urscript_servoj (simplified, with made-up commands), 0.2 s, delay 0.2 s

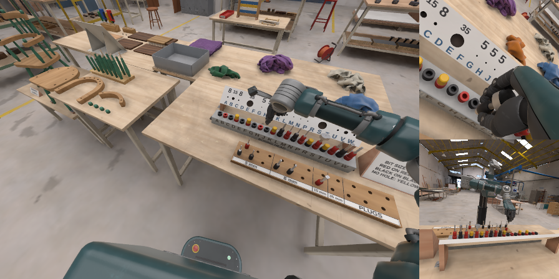R joints 89 42 -95 99 51 -74 78, 626 -138 160, 1 0 -100, 97 -24 1, 11, tips 15 32 124, 24 59 126, 7 58 125, -10 43 56, -22 42 51. Torso joints 737. Base. Camera 128 12 610, 59 13 -79, 22 -98 0
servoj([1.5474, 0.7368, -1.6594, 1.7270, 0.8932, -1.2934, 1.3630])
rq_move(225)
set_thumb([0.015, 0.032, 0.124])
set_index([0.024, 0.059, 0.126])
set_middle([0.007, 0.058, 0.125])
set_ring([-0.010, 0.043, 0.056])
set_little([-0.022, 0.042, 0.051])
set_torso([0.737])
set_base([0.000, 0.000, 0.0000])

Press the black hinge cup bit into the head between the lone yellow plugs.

servoj([1.4946, 0.4351, -1.6413, 1.3940, 0.8780, -1.2683, 1.3563])
rq_move(255)
set_thumb([0.018, 0.055, 0.117])
set_index([0.021, 0.046, 0.121])
set_middle([0.006, 0.047, 0.120])
set_ring([-0.010, 0.044, 0.056])
set_little([-0.021, 0.042, 0.051])
set_torso([0.745])
set_base([0.000, 0.000, -0.0003])
